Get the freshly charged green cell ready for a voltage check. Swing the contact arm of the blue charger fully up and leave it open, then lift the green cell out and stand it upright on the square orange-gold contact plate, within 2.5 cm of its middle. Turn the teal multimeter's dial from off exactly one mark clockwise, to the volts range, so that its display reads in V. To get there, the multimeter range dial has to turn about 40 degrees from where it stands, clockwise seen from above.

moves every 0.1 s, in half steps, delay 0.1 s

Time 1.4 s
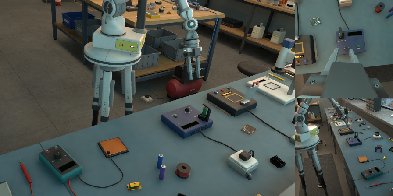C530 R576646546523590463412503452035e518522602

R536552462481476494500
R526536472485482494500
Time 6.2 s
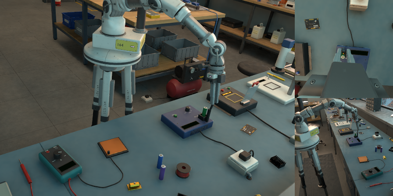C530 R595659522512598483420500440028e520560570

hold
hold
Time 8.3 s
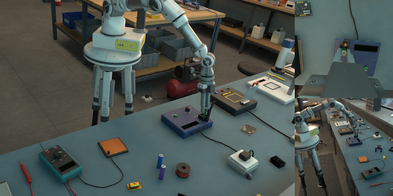C530 R589676530512598483420500440017e521561570

R499456498
R490426494
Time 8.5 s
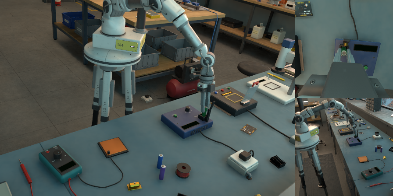C530 R589674530512598483420500440017e520560570

R478414489
R463408479500504500500
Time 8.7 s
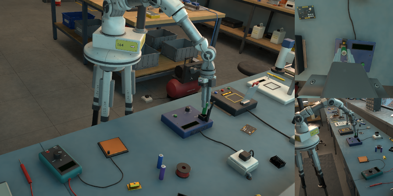C530 R588666529512598483420500440017e518555571

R448416472500506500500
R425444459500508500500
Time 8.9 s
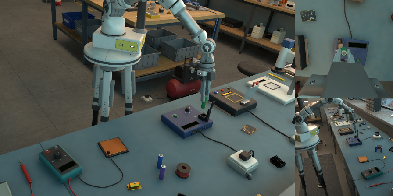C530 R582655526512598482419500442017e512545571

R407478451500510500500
R397498445501512502500
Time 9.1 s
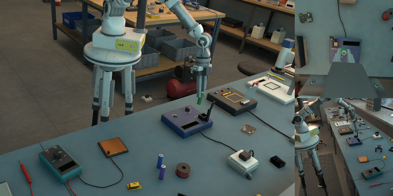C530 R573652521512598482417500445017e506541570

R397502445501512502500
R396500443500512500500
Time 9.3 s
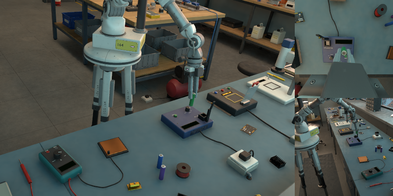C530 R565652518511598482415500447017e503540569

R396502443500512500500e432490476
R396500443500512500500e433494478
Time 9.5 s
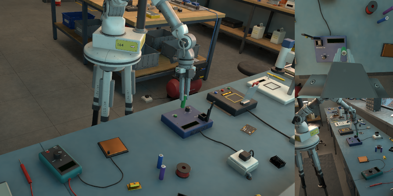C530 R555652512510598482413500451017e497538567

R396500443500512500500
R396498443500512500500
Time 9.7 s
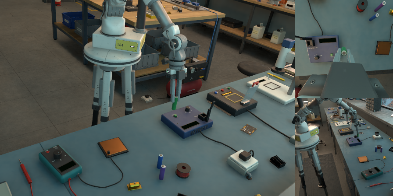C530 R542652505509598481411500455017e487538564

R396500443500514500500
R397500445500514500500
